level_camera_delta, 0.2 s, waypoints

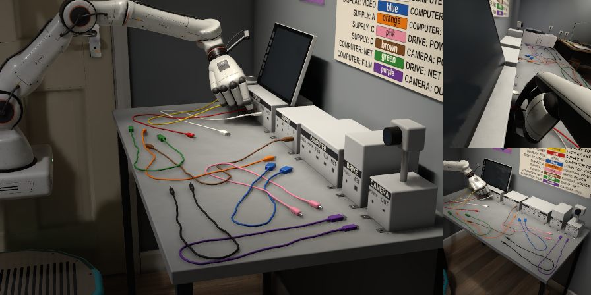R 87 494 1888, 41 91 1, 5 -1 -100, 0, tips 18 54 153, 26 80 157, 9 64 89, -14 62 79, -31 60 72. Base. Camera 1327, 0 31 95, 100 1 0

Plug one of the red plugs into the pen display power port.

R504501503500499500501t506518490i505479486m500500499r500500500l500500499 B500500500
